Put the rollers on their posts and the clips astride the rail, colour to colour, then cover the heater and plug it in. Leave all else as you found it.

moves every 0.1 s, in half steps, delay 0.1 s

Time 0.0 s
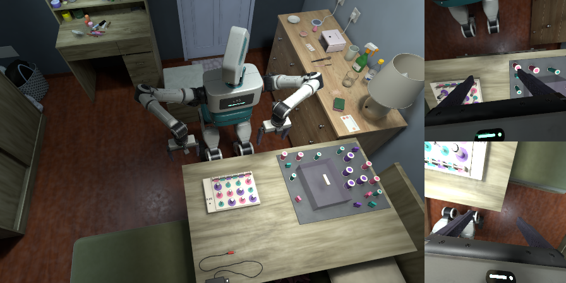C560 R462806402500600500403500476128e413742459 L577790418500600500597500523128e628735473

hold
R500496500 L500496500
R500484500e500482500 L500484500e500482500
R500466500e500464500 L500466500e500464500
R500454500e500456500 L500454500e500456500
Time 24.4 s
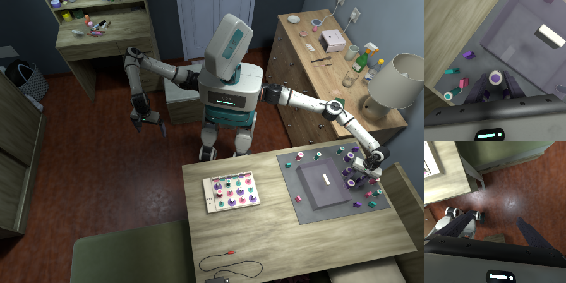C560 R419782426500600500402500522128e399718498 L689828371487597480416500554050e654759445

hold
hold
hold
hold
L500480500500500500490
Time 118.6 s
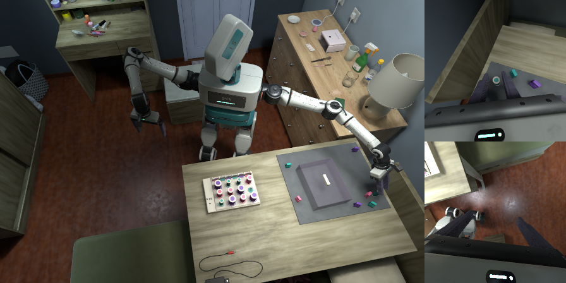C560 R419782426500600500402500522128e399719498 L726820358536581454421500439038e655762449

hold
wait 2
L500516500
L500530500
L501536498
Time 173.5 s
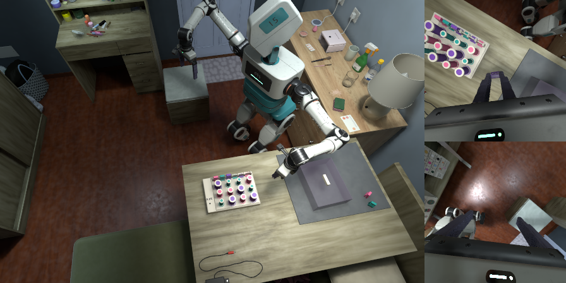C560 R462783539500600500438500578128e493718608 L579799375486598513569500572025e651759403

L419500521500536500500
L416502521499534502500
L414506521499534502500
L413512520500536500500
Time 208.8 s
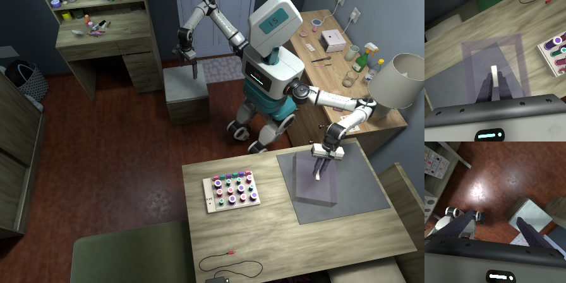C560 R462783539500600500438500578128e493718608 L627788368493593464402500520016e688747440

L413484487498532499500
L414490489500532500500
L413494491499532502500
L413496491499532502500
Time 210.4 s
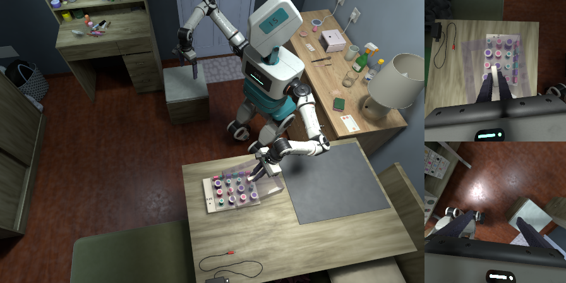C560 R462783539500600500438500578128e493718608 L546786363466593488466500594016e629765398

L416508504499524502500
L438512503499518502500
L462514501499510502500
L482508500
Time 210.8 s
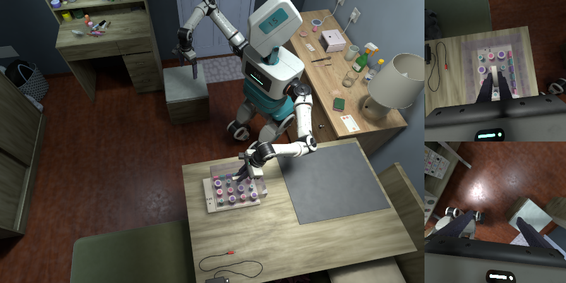C560 R462783539500600500438500578128e493718608 L530789364463593493481500598016e613765397

L495502502500500500500
L502498501
hold
hold
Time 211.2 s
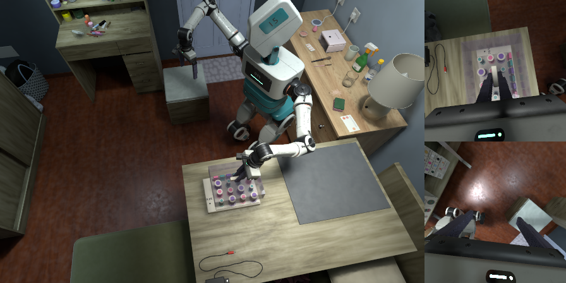C560 R462783539500600500438500578128e493718608 L529790364463593493482500598016e612765398

hold
hold
L502512501
L504528502
L504542502
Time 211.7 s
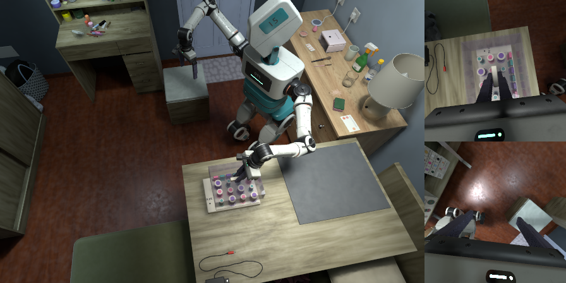C560 R462783539500600500438500578128e493718608 L529792364463593493482500598016e612766398

L502550501
L500552500
L500550500
L500542500
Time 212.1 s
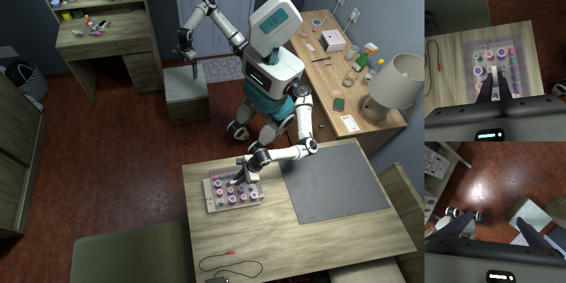C560 R462783539500600500438500578128e493718608 L529804364463593493482500598016e616771398

L502534501
L502524501
L500518500
L500508500
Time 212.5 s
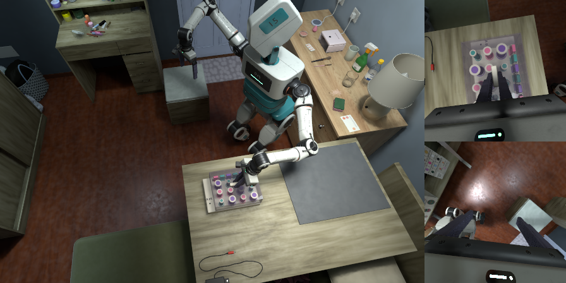C560 R462783539500600500438500578128e493718608 L529811364463593493482500598016e618774398

hold
hold
L500504500500500500514
L500500500
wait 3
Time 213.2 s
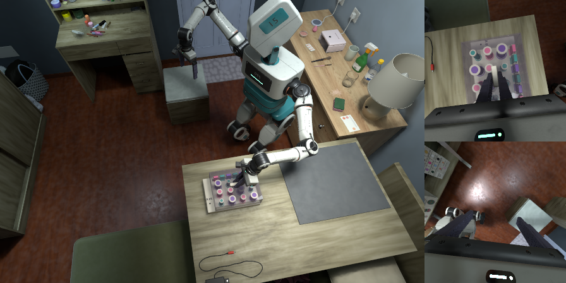C560 R462783539500600500438500578128e493718608 L529811364463593493482500598021e618775398

hold
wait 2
L500480500
L502462501500500500510
L512458497499492502500
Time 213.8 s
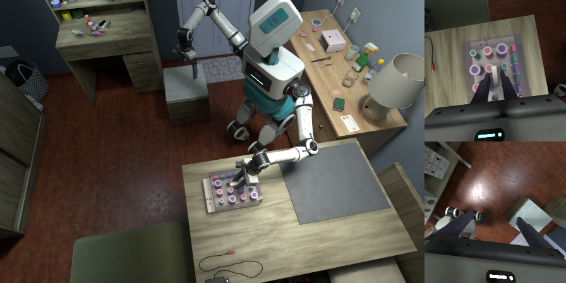C560 R462783539500600500438500578128e493718608 L529809364463593493482500598030e618774398

L528464493499484502500
L546470489498476504500
L558478486497470505500
L563486484497466505500
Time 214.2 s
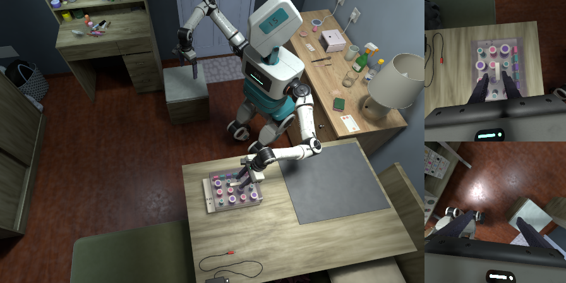C560 R462783539500600500438500578128e493718608 L534802363463592489474500596040e623771398

L562492483499466506500
L561494485499466506500
L561496485497466505500
L559498484496466505500
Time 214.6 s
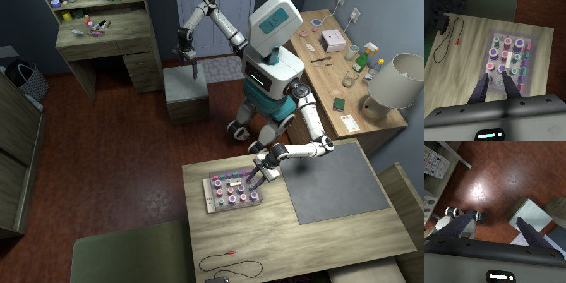C560 R462783539500600500438500578128e493718608 L549799359463590477447500585040e638770400

L561500485496466503500
L561498485496466503500
L563498484496466505500
L565500485496466505500
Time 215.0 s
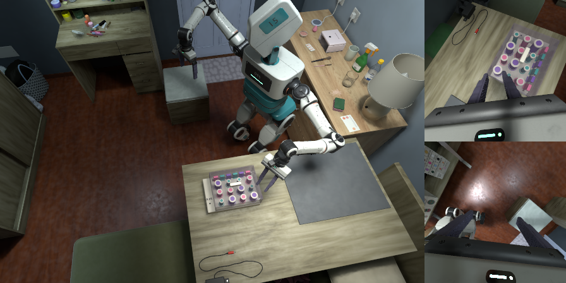C560 R462783539500600500438500578128e493718608 L563798356468588464426500567040e650767403

L566500483496466503500
L565498485495468502500
L564500487495472502500
L552500490497480501500
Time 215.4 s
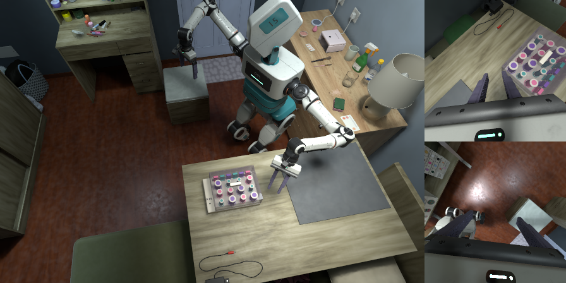C560 R462783539500600500438500578128e493718608 L577798352476585453411500546040e661762409

L537500492500488500500
L518500495500494500500
hold
hold
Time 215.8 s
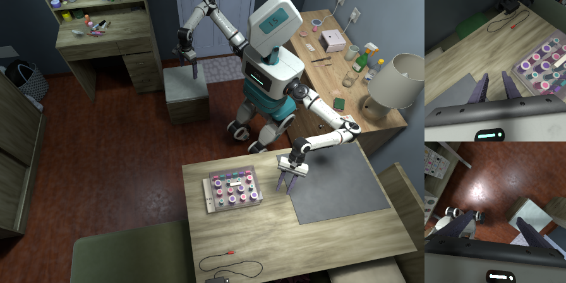C560 R462783539500600500438500578128e493718608 L586798350480584450407500536040e666758413

hold
L500500500 B500500494
B500500484
B500500472
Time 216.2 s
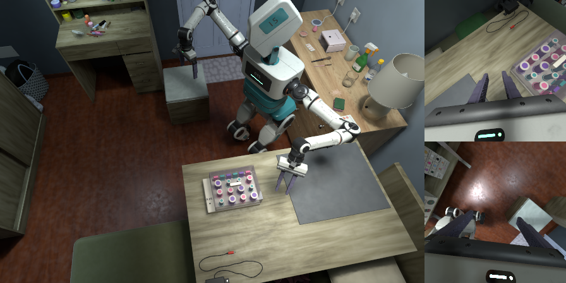C560 R462782541500600500439500579128e493718608 L584798350480584450407500537040e666758412

R499500502 L497500501 B500500462
B500500452
R501500503 B500500444
L497498501 B500500437
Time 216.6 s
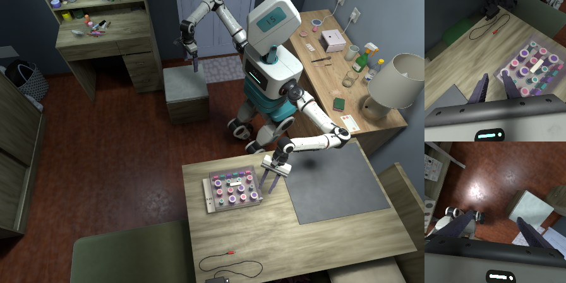C560 R465782558500600500449500586128e503718619 L560798353474584453413500549040e652758404

B500500431
B500500427
L500500500 B500500425
B500500425
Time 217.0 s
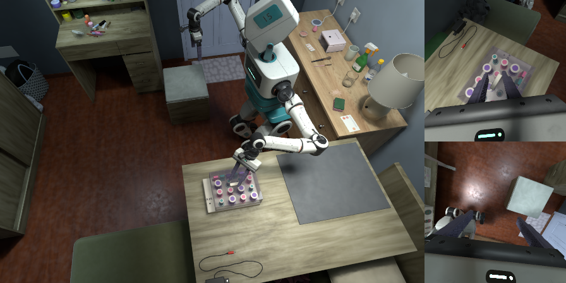C560 R474782585500600500469500595128e524718636 L522798364464584460425500567040e623759394

B500500426
B500500428
B500500432
B500500439
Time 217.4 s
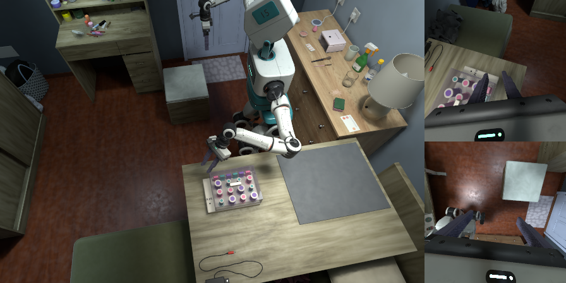C560 R490782610500600500492500600128e550718649 L486798384456584469443500582040e591759391

R500500500 B500500447
L501500498 B500500455
B500500465
R498500499 B500500476
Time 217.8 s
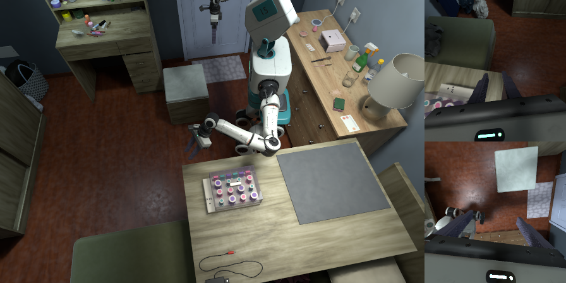C560 R504782625500600500508500600128e571718654 L465798403452584476456500590040e568759393

L501500498 B500500487
R499500497 L502500496 B501500497
B505500504
B512500508
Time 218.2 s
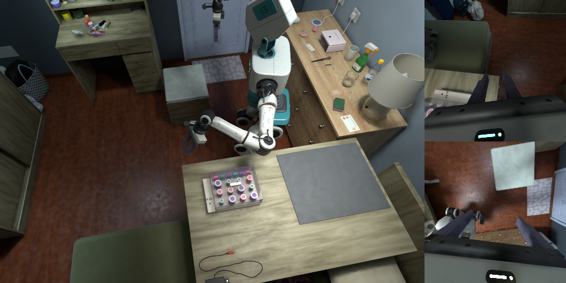C560 R507782628500600500511500599128e577718655 L461798406451584478459500591040e562758394

B519500511
B525501515
L500502500 B530501520
L500502500 B535501524
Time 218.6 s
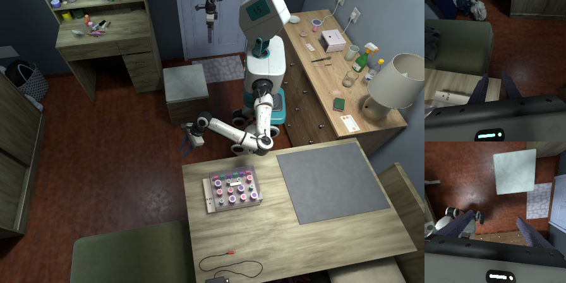C560 R493783625500600500507500600128e565718655 L457798402452584476456500590040e559758394

R498500499 L500502500 B541501527
B547501530
B551501533
B555502536
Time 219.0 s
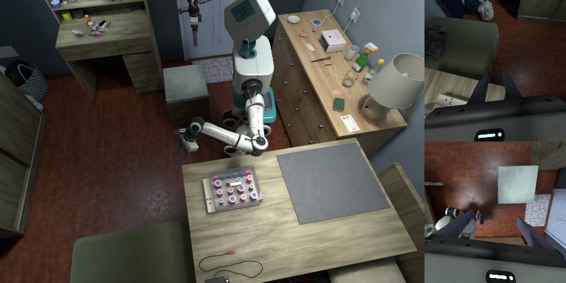C560 R466782617500600500498500600128e536718653 L450798392454584472448500585040e553758393

R498500499 L501500498 B559502539
B562502541
B565503542
B567503544
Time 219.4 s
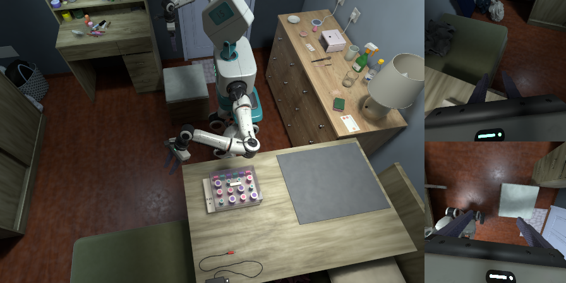C560 R429783602500600500486500599128e496718647 L441798377458584466438500578040e543758390

B569503545
B570503546
B571503546
B570503547
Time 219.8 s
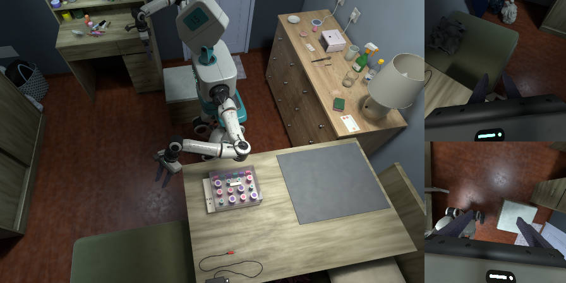C560 R389783580500600500472500596128e449718634 L433798358463584461427500569040e533758386

B570503546
B569503545
B567503544
B565503543
